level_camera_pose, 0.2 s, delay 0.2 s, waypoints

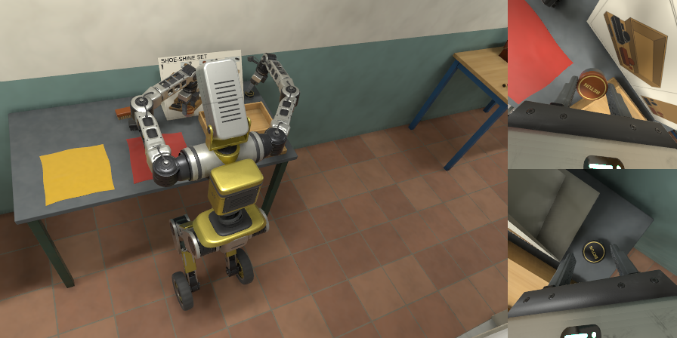R 200 1260 1592, -29 95 11, 37 0 93, 65. L -105 1221 1313, 0 100 0, 49 0 87, 53. Base. Camera 1337, 13 77 62, 99 -17 0
R550815648471595511537500593065 L474805578500600500549500587053 B500500500

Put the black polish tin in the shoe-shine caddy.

R550821648472595511537500593065 L474805578500600500551499586044
